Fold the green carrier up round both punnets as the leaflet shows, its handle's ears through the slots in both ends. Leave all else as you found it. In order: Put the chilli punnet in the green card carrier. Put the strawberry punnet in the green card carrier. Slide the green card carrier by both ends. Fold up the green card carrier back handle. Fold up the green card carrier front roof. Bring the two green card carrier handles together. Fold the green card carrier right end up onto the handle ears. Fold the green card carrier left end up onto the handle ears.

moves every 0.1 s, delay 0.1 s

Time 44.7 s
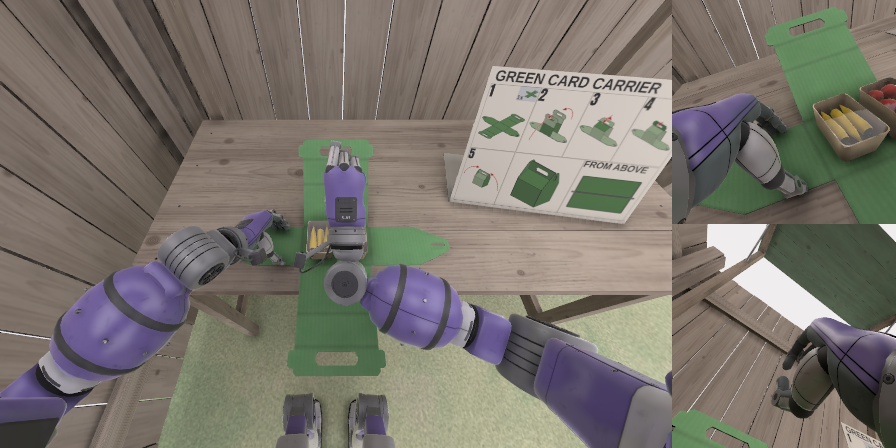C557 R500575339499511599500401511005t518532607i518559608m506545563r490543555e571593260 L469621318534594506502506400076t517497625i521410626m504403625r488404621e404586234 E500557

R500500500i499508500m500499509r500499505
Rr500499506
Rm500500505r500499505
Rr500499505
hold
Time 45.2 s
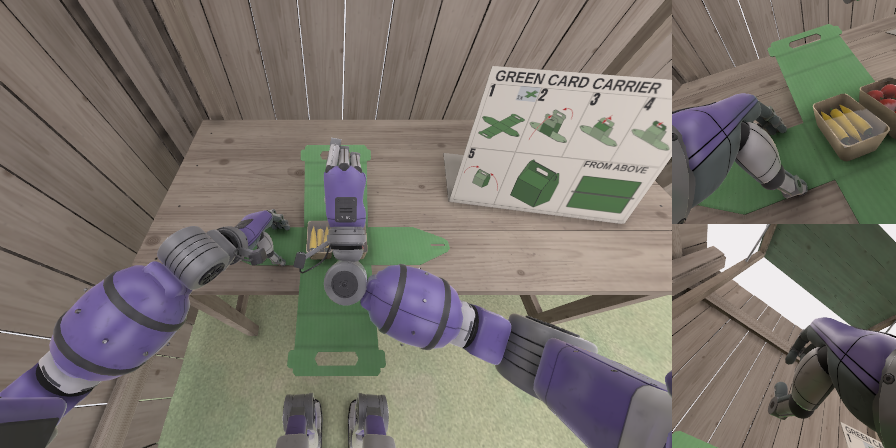C557 R500575339499511599500401511018t518524607i517569608m506543572r490541562e571593260 L469621318534594506502506400076t517497625i521410626m504402625r488404621e404586234 E500557

hold
Rt500501500i500501500
Rt515505502i499510505m500500508r500499502
Rt537525500i500536508m498513535r500498518
Rt547545488i502560497m497558551r497527548
Rt535558474i509559486m498602524r493580545
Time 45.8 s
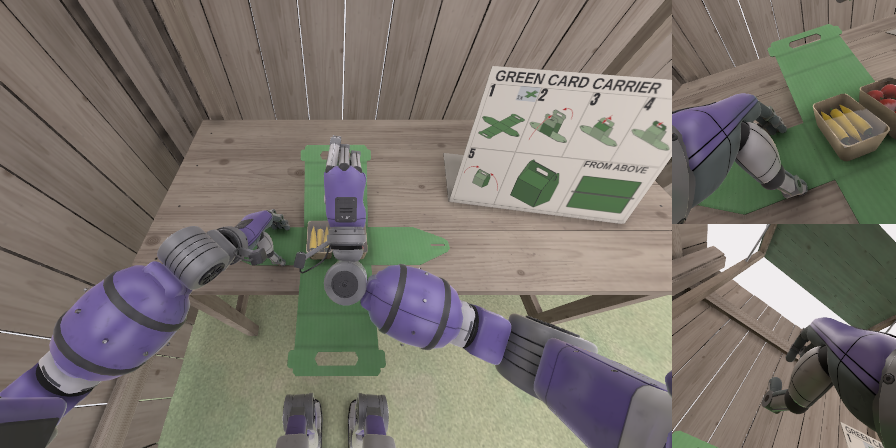C557 R500575339499511599500401511018t533530610i516582614m506543586r490538571e571593260 L469621318534594506502506400076t517497625i521410626m504403625r488404621e404586234 E500557

Rt505558466i508537483m500592497r493599516
Rt490539475i507514489r496578484
Rt489520487i504505495m501513490
Rt494504499i503498502m500490506r500508493
Rt496493510i502486512m500441518r501470517
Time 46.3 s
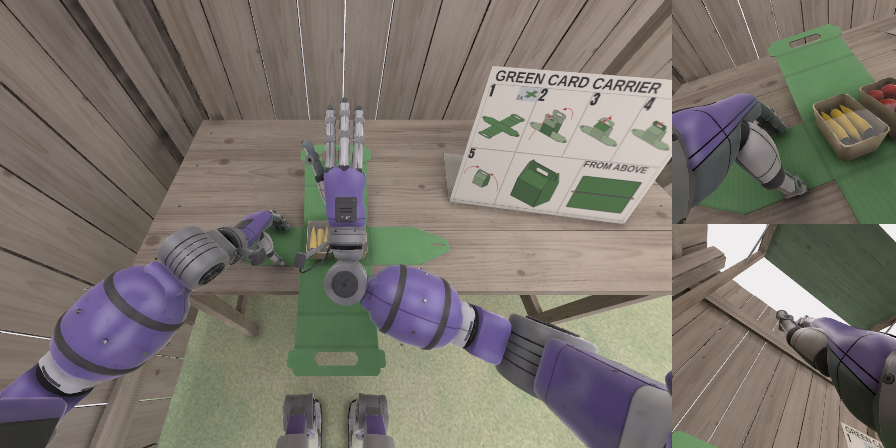C557 R500575339499511599500401511029t560601575i526642599m504648608r483640602e571593260 L469621318534594506502506400076t517497625i521410626m504403625r488404621e404586234 E500557

Rt489485516i502479517m501401490r505416511
Rt480480516i502477516m501410449r507399469
Rt479483512r506431442
Rt485491504r503476451
Rt493496500i500493504
